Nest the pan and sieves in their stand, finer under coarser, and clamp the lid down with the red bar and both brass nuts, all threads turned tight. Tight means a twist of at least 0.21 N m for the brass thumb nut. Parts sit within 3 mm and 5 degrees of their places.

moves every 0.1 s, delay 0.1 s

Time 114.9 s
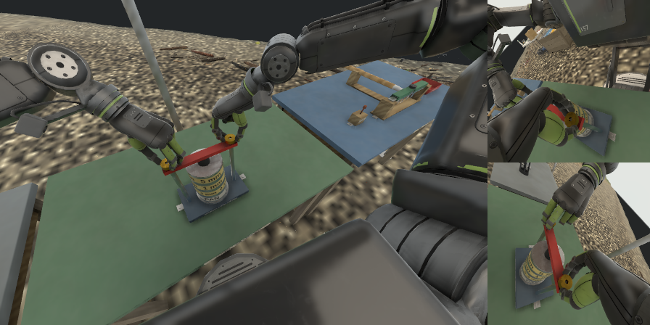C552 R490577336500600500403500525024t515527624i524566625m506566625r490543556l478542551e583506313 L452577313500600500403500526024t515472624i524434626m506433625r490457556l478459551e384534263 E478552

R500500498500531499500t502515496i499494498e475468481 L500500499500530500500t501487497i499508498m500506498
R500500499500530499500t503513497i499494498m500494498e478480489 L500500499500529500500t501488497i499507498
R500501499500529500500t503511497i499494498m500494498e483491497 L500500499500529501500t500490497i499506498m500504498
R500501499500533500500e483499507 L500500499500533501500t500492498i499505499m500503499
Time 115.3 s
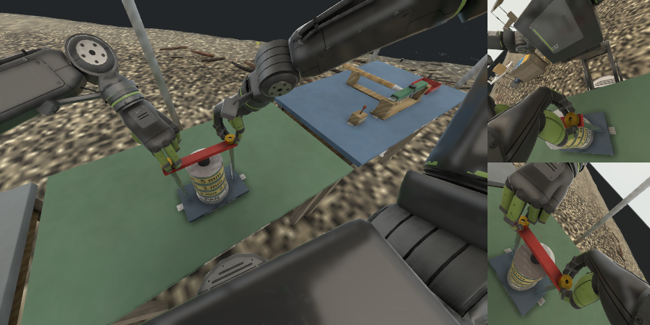C552 R490576336500600500424500566024t514527624i524566625m506566625r490543556l478542551e573491305 L452577313501600500425501566024t515473624i524434625m506433625r490457556l478459551e392535273 E478552

R499501499500544499500t502512497m500493498e475505517 L500500499500543501500e529497522
R499500499500544499500t501507498i499496499m500496498e473509521 L500500500500542501500t500495499i499503499m500502499e528489518
Rt500501500i500499500m500499500e486511517 L500500499500523500500t500499500i500501500m500501500
R499501498500497500500t500499500i500502500m500502500e510520517 L500499499500497500500t500502500i500498500m500498500
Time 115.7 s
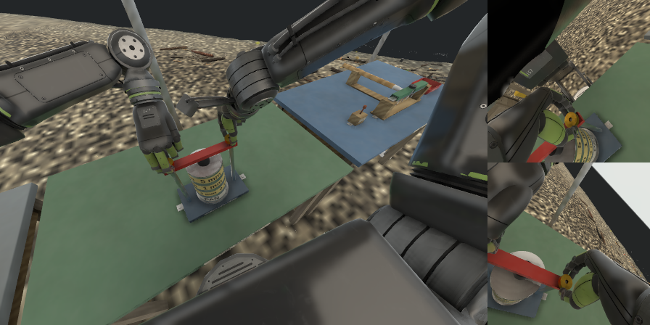C552 R490576336500600500471500596025t515527624i524566625m506566625r490543556l478542551e565492310 L452578313500600500472500596025t515474624i524434626m506433625r490457556l478459551e403533281 E478552

R499501498499472500500t500497500i500504500m500504500e538537520 L500500499501471500500t500504500i500496500m500496500e483498487
R500500499499457500500t500493500i500509500m500509500r500499501l500499501 L500500499501456500500t500507500i500491500m500492500r500501501l500501501
R501499500500455500500t500492500m500509499r500500503l500500503 L500499499500454500500t500507500i500490499m500492500r500501502l501502503
R500498499501458501500t500495500i500505500m500506500r500498506l500499504 L499498498500458499500t500504500i500494500m500495500r500502506l500502505e473497474
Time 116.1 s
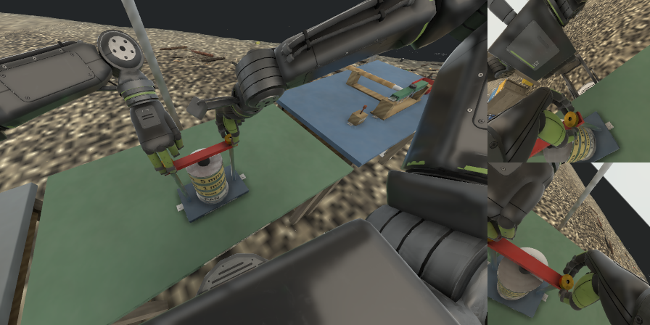C552 R490577336500600499444501583033t515523624i524571625m506571625r490543556l478542551e577504316 L452578313500600500444499583034t515478624i524430626m506429625r490457556l478459551e397532276 E478552

R499498499501460501500m500501500r500499504l501498506e523534508 L499498498500460499500i500498500r500501504
R499498499500461500500e517545515 L499498498500461499500i500501500r500503504
R500499500500461500500r500498503l500499502e509547517 L499499499500461499500r500501505l501500502
R501500501500458500500r500498503l500500502e501546517 L499499499501458500500
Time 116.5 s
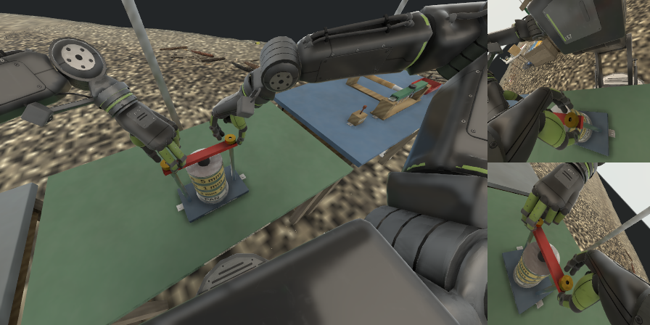C552 R490577336500600500407500536043t515518624i524576625m506576625r490541562l478540557e587520320 L452578313500600500406500535043t515482624i524424625m506424625r490459561l478461556e387530265 E478552

R500499500501454500500r500499503e490544519 L500499498501455500500l501500502
R500499499500453501500 L500499498501454499500l500500502
R500499499500455501500r500501501 L500498499500456499500r500500501
R499499499500456500500r500501501l501499501 L501498499500457499500l500500502e503468477
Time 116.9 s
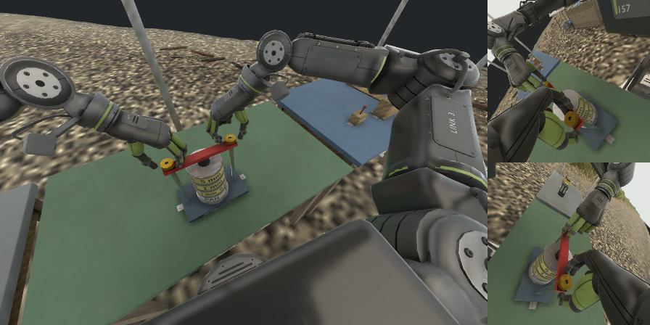C552 R490577336500600500404500473043t515518624i524576625m506576625r490540565l478540559e584537327 L451578313499600500404499472043t515482624i524424625m506424625r490460565l479461558e379525251 E478552

R499500499500460500500 L501498499501460499500e512459481
R500500499500464500500r500500501 L501498498501464499500e521455486
R501499499501466500500 L501498498500466499500
R500499499501467500500 L501499499500467500500
